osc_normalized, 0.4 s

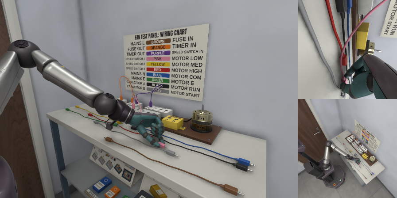R 514 -281 13, -7 -78 -62, 100 -10 0, 2, tips 15 33 125, 16 58 126, 6 43 74, -10 40 66, -22 39 60. Base. Camera 107 -543 302, 77 59 -25, 60 -80 0

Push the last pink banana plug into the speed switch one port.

[0.002, 0.014, 0.048, 0.000, 0.000, 0.000, 1.00, 0.005, 0.063, -0.023, 0.012, -0.060, -0.028, 0.002, -0.002, -0.017, 0.000, 0.000, -0.015, 0.005, -0.001, -0.012, 0.000, 0.000, 0.000]
